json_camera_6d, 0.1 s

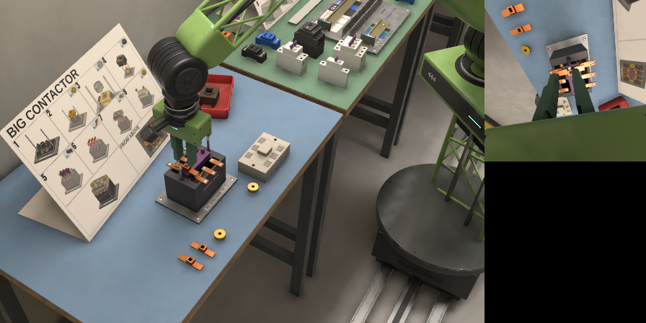R -119 -1 1236, -1 70 71, -84 -39 37, 24. Base. Camera 1024, 1 -70 -71
{"arm": {"position": [-0.119, -0.001, 1.236], "rotation": [-0.536, 0.600, -0.594, -0.844, -0.387, 0.371], "gripper": 0.024}, "base": [0.000, 0.000, 0.000]}

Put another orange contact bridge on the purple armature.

{"arm": {"position": [-0.116, 0.032, 1.206], "rotation": [-0.536, 0.602, -0.592, -0.844, -0.388, 0.371], "gripper": 0.024}, "base": [0.000, 0.000, 0.000]}
